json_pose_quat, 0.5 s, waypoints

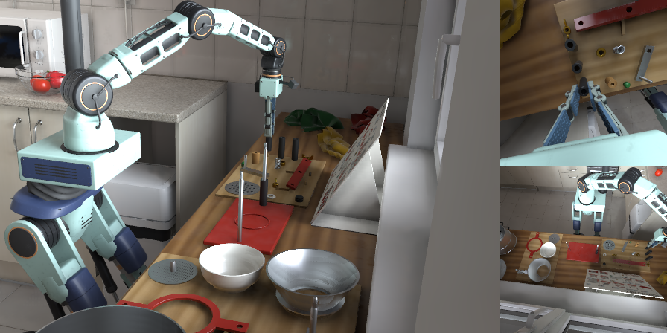R 399 544 107, 1 1 -100, 0 -100 -1, 21. Base. Camera 786 -1311 663, -22 91 -34, 97 25 3
{"arm": {"position": [0.399, 0.544, 0.107], "rotation": [0.005, -1.000, 0.001, -0.003], "gripper": 0.021}, "base": [0.000, 0.000, 0.000]}

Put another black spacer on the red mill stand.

{"arm": {"position": [0.419, 0.391, 0.196], "rotation": [0.004, -1.000, 0.001, -0.002], "gripper": 0.011}}
